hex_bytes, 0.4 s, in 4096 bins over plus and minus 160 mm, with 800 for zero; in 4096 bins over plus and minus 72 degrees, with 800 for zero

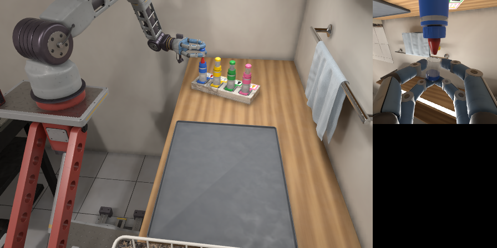R 64 545 1279, 85 -3 -52, 52 1 85, 19, tips 19 -19 146, 18 16 146, -18 4 146, -18 -7 146. Base. Camera 739, -1 60 80, 100 1 0

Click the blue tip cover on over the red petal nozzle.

94E8348047FC7EE76FF8C800800800800800800800800800800800800800800800
